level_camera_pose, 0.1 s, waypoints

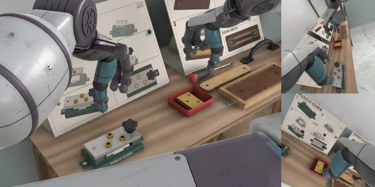R 170 506 858, 0 100 1, -60 0 80, 35, tips 21 20 153, 22 96 155, 9 54 93. L -53 481 661, 0 100 0, -38 0 -93, 59, tips 21 -18 153, 34 -98 155, 9 -97 154. Camera 1442, 1 59 81, 100 -2 0
R543626465500600501440500580035t500500500i500500500m500500500 L487620415500600500462500407059t500500500i500500500m500500500

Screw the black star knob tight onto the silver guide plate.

done
